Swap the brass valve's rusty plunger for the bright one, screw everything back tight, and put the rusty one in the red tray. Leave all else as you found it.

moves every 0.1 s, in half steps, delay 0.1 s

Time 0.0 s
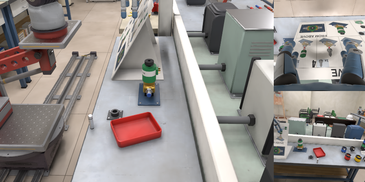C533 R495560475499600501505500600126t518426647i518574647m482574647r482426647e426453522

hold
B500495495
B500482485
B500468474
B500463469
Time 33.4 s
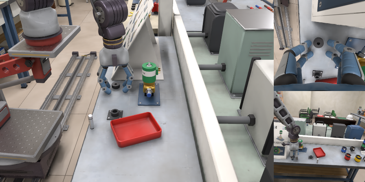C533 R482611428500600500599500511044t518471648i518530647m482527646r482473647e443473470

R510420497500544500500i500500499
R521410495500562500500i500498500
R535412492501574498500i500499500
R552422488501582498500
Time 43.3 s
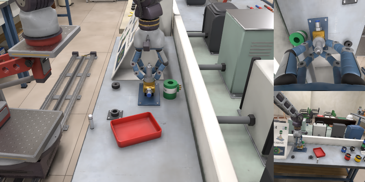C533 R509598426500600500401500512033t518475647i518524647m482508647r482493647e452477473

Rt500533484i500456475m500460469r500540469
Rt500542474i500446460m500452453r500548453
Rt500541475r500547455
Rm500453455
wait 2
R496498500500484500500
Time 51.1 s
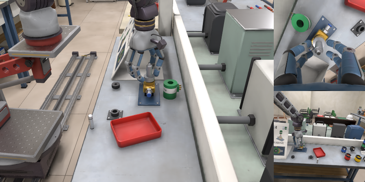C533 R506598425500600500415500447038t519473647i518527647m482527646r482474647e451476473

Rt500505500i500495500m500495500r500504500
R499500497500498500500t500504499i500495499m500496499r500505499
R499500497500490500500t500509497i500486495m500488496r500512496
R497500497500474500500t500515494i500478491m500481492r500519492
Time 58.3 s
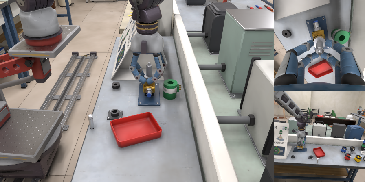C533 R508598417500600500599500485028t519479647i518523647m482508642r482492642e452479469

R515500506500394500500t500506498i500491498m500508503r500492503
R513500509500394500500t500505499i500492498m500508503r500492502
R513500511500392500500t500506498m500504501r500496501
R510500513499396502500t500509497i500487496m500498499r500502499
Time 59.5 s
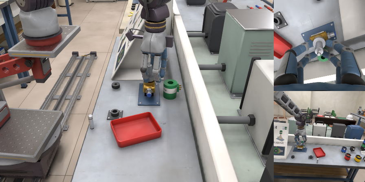C533 R513598419500600500541500591032t519476647i518524647m482516644r482484644e454481470

R490500487501606498500t500495500i500506500m500508501r500491501
R487500491500608500500i500504500m500509502r500491502
R485500494500606500500i500502500r500492502
R484500498500606500500m500505501r500495501
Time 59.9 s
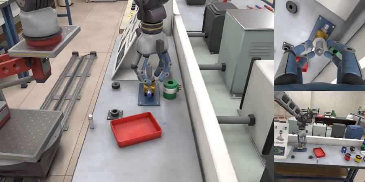C533 R510598417500600500593500537041t519472647i518529647m482523645r482477645e453480469

R482500502500608500500
R483500504501608498500
R486500508501606498500m500501500
R487500510502606501500
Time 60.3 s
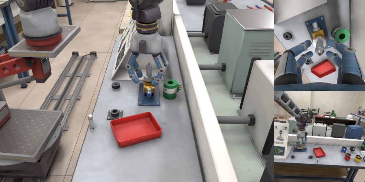C533 R507598417500600500591500458042t519471647i518529647m482528646r482472646e451479469

R489500513500608500500
R492500514500608500500
R496500516501606498500
R498500516501606498500
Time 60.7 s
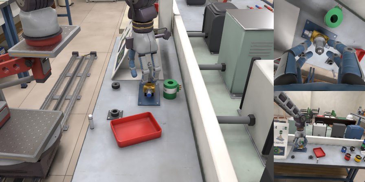C533 R504598420500600500532500405042t519471647i518529647m482528646r482472646e450477470

R502500518501606498500
R507500516500608500500
R508500514502608501500
R510500513503604499500t500503500i500498500m500499500r500501500
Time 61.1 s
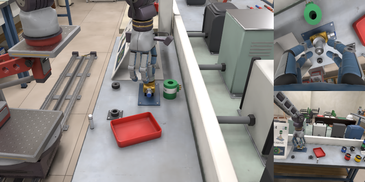C533 R505598423500600500454500411042t519471647i518529647m482528646r482472646e450476472

R509500510501584498500t500506500i500495500m500495500r500504500
R509500505500560500500i500495500
R504500501500532500500t500506500i500495500r500504500
Rt500501499i500495500m500495500r500504500
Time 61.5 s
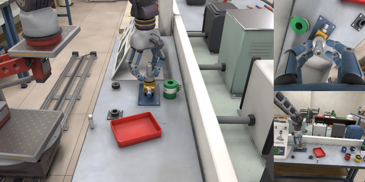C533 R507598425500600500410500456034t519476647i518526647m482525646r482474646e451476473

R500498500500502500500i500496500r500504500
R500500500t500506498i500495498m500495499r500504499
Rt500513496i500486495m500488496r500512496
Rt500515496i500484494m500486495r500514495
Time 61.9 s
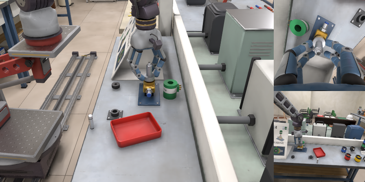C533 R507598425500600500408500461031t519476647i518523647m482520646r482479646e451476473

R498500499500496500500m500489496
R498500499500490500500i500484495
R494498498500474500500i500483494
R493498495499452502500i500484495m500501500r500500501
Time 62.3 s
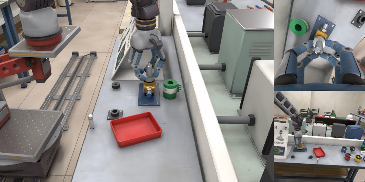C533 R507598425500600500409500458028t519478647i518522646m482508642r482492642e451476473

R490500492499426502500t500512496i500486495m500502501r500498501
R489500489500404500500t500511496i500487496r500497501
R491498486500394500500t499510497i500488496m500503501r500496501
R493500484498392499500t499509497i500490497m500504501r500496501
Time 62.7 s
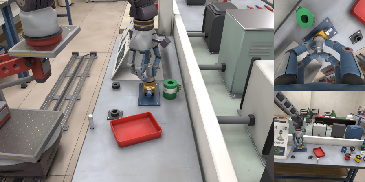C533 R505598424500600500443500418028t519478647i518522646m482509642r482491642e450476472

R498500482498394499500m500504501r500496501
R500498483499394502500i500488497m500502501r500499501
R504500484499392502500t500512496i500484495m500497499r500504499
R506500485500392500500t500514495i500481493m500492497r500508497
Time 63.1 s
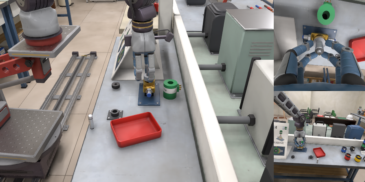C533 R504598420500600500520500402029t518478647i518523646m482512643r482487643e450477471

R509500487500394500500m500493497r500507497
R513500490498394499500t500512496i500483494m500497499r500502499
R514498492498392499500t500510497i500485495m500503501r500497501
R515498495499392502500t500507498i500489497m500506503r500493503
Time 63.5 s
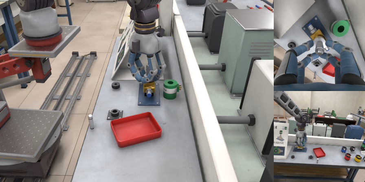C533 R506598417500600500585500447028t518479646i518523646m482507641r482493641e451478469

R518500498499392502500t500504499i500494498m500510503r500490503
R516500502500392500500t500503499m500509503r500491503
R515500506500394500500
R514500508500394500500t500507498i500489497m500499500r500501500
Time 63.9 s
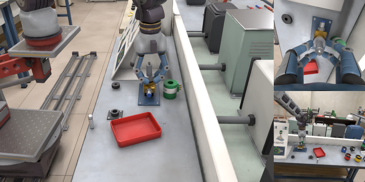C533 R510598417500600500597500525030t518478647i518524647m482515644r482484644e453480468

R513500511500392500500t500510497i500484495m500492498r500508498
R509500514498396499500t500514495i500480493m500487495r500513495
R506500513497416501500t500515495i500478492m500487495r500513495
R503500510499440502500t500512496i500483494m500494497r500506497
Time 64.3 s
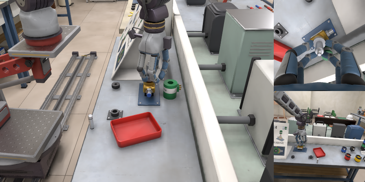C533 R513598419500600500549500587028t518478647i518522646m482511643r482488643e454481470

R500500504500470500500t500504499i500495499m500503502r500497502
R500500500500498500500t500499500i500501500m500507503r500493503
R497500497500526500500i500501500
R496500494500550500500t500499500i500501500m500506501r500494501
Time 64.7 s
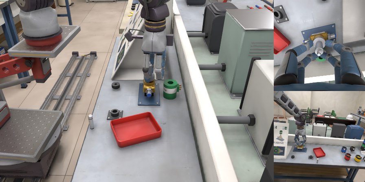C533 R513598420500600500525500597030t518477647i518523646m482509643r482490643e454480470

R494498489501576498500t500499500i500501500
R492500486501598498500t500497500i500503500m500504500r500496500
R487500489501608498500t500494499i500507500m500510501r500490501
R486500492502610501500t500496500i500507500m500512502r500489502
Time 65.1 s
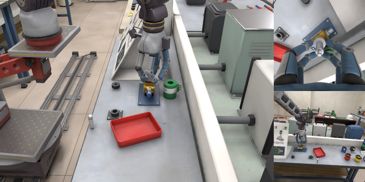C533 R512598418500600500572500570034t518475647i518525647m482514644r482485644e454480469

R483500494502610501500t500498500i500504500m500511502r500490502
R484502498500610500500i500499500m500507502r500494502
R482500502501610498500
R483500504501610498500m500502501r500498501
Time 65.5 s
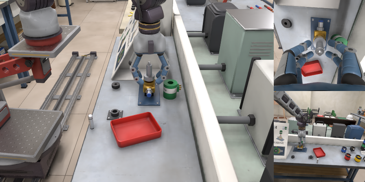C533 R508598417500600500600500494043t518471647i518531647m482526646r482474646e452480469

R486500508500610500500
R489500513500610500500r500499500
R491500513500610500500
R492500516501610498500
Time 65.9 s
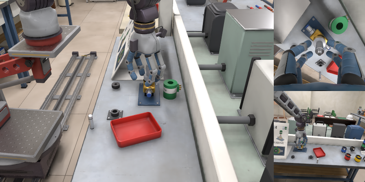C533 R505598418500600500562500422041t518471647i518529647m482528647r482472647e450478470

R496500516501610498500
R500500517501610498500
R504500517502610501500
R507498516502610501500
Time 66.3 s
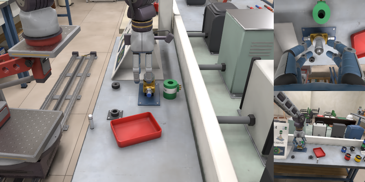C533 R504598422500600500484500401041t518471647i518528647m482528647r482472647e449476472

R510500513500610500500
R513500511501610498500
R513500509501608498500
R515500506500606500500
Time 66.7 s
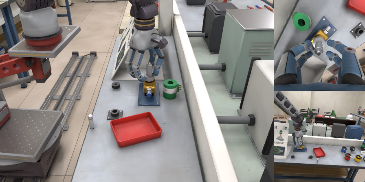C533 R506598425500600500416500445041t518471647i518528647m482528647r482472647e450476473

R514500503500588500500
R509500499500562500500
R502500488500532500500
R500502478500510500500t500502500i500498500m500498500r500502500
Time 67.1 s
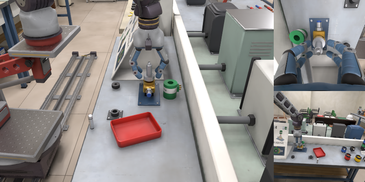C533 R509598426500600500400500507041t518471647i518528647m482528647r482472647e452476473

R498500478t500506500i500495500m500495500r500505500
R498500484
R498500493500500500500t500505500i500495500m500495500r500505500
Rt500503499i500496499m500496499r500504499
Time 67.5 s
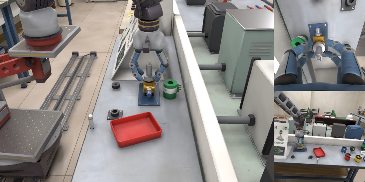C533 R509598421500600500401500512033t518476647i518525647m482525647r482475647e452478471

Rt500508498i500489497m500488497r500512497
Rt500501500i500499500m500498500r500502500
R500500500t500500501
Rt500501501i500500502m500501502r500499502
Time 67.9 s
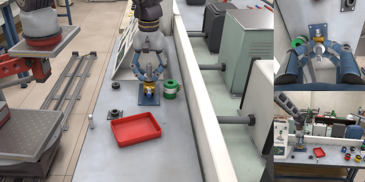C533 R509598421500600500401500512019t518482646i518517645m482516645r482483645e452478471

Rt500504501i500497501m500496501r500503501
Rt500505500r500505500
Rt500501500m500498500r500502500
Rt500505498i500494498m500494498r500506498
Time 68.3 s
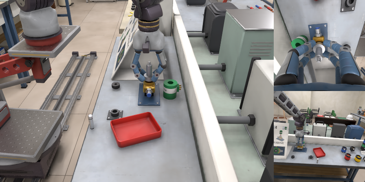C533 R509598421500600500401500512018t518484647i518518647m482516647r482483647e452478471

Rt500507497i500490496m500491496r500510496
Rt500505498i500495498m500494498r500506498
R500500500500496500500i500496499m500495498r500506498
R500498500500476500500t500505499i500495499m500494498r500507498
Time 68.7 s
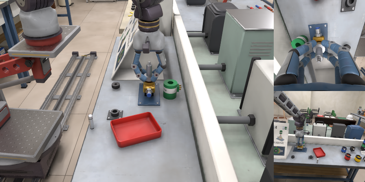C533 R509598421500600500401500512012t518486646i518513645m482513646r482486646e452478471

R500498500500452500500t500506498i500494498m500493497r500508497
R500500500500424500500i500493497
R500500500500400500500
R500498500500390500500
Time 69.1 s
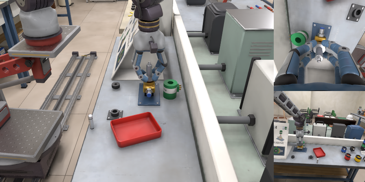C533 R509598421500600500403500477011t519487646i518513646m482512646r482486646e452478471

R500498500499388502500t499506498i500491497m500492497r500509497
R500500500499388502500t499507497i500489496m500490496r500511496
R500500500500388500500
R498498499500388500500r500510496
